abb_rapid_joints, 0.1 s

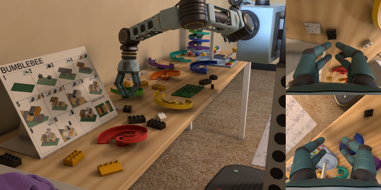R joints 133 104 -113 131 -84 111 150, 309 -390 195, 0 1 -100, 50 87 0, 40, tips 19 -29 131, 19 28 131, -19 28 131, -19 -28 131. L joints -29 108 11 99 -86 75 -146, 411 496 85, -6 18 -98, -95 -31 0, 9, tips 19 13 131, 19 -12 131, -19 -12 131, -19 12 131. Torso joints 571. Base. Camera -372 1574 492, 52 -80 -30, -84 -55 0
T_ROB_R: MoveAbsJ [133.4,103.7,-113.0,130.7,-84.1,110.7,150.3], vmax, fine, tool0;
T_ROB_R: g_MoveTo 40.4;
T_ROB_R: Set_thumb [18.6,-28.7,130.9];
T_ROB_R: Set_index [18.6,28.0,131.1];
T_ROB_R: Set_middle [-18.6,28.0,131.1];
T_ROB_R: Set_ring [-18.6,-27.9,131.1];
T_ROB_L: MoveAbsJ [-28.9,108.3,10.6,99.3,-85.9,74.7,-145.9], vmax, fine, tool0;
T_ROB_L: g_MoveTo 8.8;
T_ROB_L: Set_thumb [18.6,12.5,131.2];
T_ROB_L: Set_index [18.6,-12.5,131.3];
T_ROB_L: Set_middle [-18.6,-12.2,130.9];
T_ROB_L: Set_ring [-18.6,12.3,131.1];
Set_torso [571.3];
Set_base [0.0,0.0,0.0];

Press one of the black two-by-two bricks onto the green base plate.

T_ROB_R: g_MoveTo 40.8;
T_ROB_R: Set_thumb [18.6,-28.9,130.9];
T_ROB_R: Set_index [18.6,28.3,131.1];
T_ROB_R: Set_middle [-18.6,28.3,131.1];
T_ROB_R: Set_ring [-18.6,-28.3,131.1];
T_ROB_L: MoveAbsJ [-35.0,110.1,12.0,97.5,-85.3,70.4,-142.2], vmax, fine, tool0;
T_ROB_L: Set_thumb [18.6,12.2,131.4];
T_ROB_L: Set_index [18.6,-12.3,131.5];
T_ROB_L: Set_middle [-18.6,-12.5,131.6];
T_ROB_L: Set_ring [-18.6,12.2,131.6];
